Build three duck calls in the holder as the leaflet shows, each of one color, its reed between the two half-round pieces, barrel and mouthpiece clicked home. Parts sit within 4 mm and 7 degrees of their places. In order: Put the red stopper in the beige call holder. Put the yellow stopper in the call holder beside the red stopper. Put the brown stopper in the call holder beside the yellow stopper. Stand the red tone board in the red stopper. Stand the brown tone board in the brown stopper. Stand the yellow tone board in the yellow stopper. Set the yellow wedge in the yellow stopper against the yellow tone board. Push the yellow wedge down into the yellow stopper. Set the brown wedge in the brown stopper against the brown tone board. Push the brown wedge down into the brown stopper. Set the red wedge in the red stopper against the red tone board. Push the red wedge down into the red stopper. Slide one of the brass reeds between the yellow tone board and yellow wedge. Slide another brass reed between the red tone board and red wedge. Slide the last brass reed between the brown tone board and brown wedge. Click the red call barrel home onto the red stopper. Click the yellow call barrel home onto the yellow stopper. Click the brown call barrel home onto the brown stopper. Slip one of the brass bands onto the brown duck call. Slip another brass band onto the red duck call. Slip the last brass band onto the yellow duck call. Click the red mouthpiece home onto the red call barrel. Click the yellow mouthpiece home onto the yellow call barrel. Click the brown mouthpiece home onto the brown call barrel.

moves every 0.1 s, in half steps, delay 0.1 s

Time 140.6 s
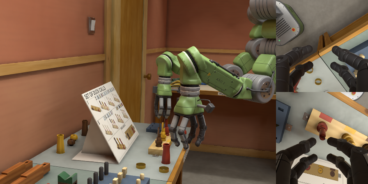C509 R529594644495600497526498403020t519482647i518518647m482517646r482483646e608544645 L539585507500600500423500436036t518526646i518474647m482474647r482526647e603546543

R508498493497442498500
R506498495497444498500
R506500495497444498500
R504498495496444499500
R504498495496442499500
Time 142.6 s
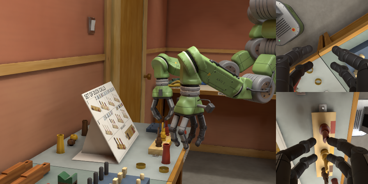C509 R531596641506599491596492474020t519482647i518518647m482517646r482482646e604540645 L540585507500600500423500436036t518526646i518474647m482474647r482526647e603546543

R506512502
R506514502
R506514502
R503512502i500501501
R503512502i500502502
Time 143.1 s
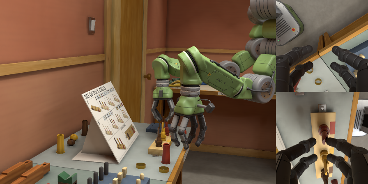C509 R531597641506599491596492473018t519482647i518516645m482517646r482482646e604541645 L540585507500600500423500436036t518526646i518474647m482474647r482526647e603546543

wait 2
R505516504i500503503
R505524504
R505530504
R506534505i500503504
R502524504
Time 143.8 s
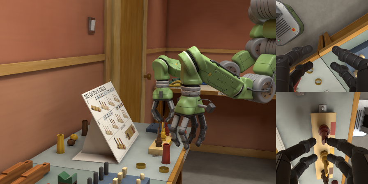C509 R532600641507599492596491473021t519482647i518519647m482517646r482482646e604541645 L540585507500600500423500436036t518526646i518474647m482474647r482526647e603546543

R503512502i500498499
R506506499499500502500
R506498499i500496498
R502488501i500496498
R499482502
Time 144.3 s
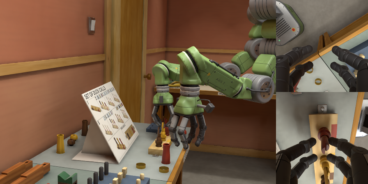C509 R532604641506599491596491473021t519482647i518519647m482517646r482482646e605543645 L540585507500600500423500436036t518526646i518474647m482474647r482526647e603546543

R499486502
Ri500497499
hold
hold
Rt500498499i500499498m500503500r500497500
